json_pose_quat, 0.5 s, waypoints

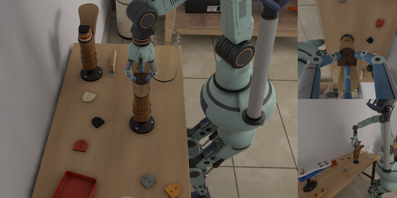R 343 190 307, 1 0 -100, 85 -53 0, 40, tips 0 -27 146, 25 14 146, -24 14 146. Base. Camera 315 1066 1144, 0 -67 -74, -100 -1 1
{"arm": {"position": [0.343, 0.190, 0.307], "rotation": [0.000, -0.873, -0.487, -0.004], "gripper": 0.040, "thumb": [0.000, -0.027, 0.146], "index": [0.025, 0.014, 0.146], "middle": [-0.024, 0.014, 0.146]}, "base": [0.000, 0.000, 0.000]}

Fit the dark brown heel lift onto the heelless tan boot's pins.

{"arm": {"position": [0.344, 0.186, 0.296], "rotation": [0.000, -0.879, -0.477, -0.004], "gripper": 0.026, "thumb": [0.000, -0.023, 0.145], "index": [0.019, 0.011, 0.144], "middle": [-0.019, 0.011, 0.144]}, "base": [-0.001, 0.000, 0.000]}
